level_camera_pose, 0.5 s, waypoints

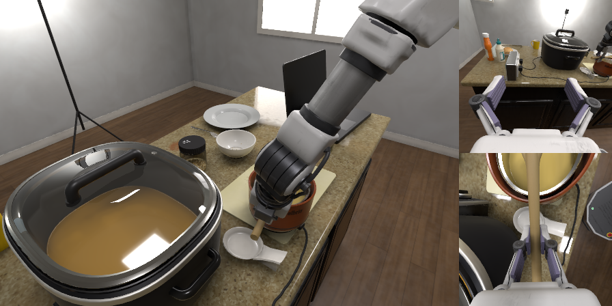R 75 436 412, -2 91 42, 89 21 -41, 13. L 95 314 -245, -73 7 68, 68 -7 73, 96. Camera 587, 0 55 83, 100 1 0
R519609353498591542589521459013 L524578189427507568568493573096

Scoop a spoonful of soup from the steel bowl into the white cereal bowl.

R520607356496591542591521464000
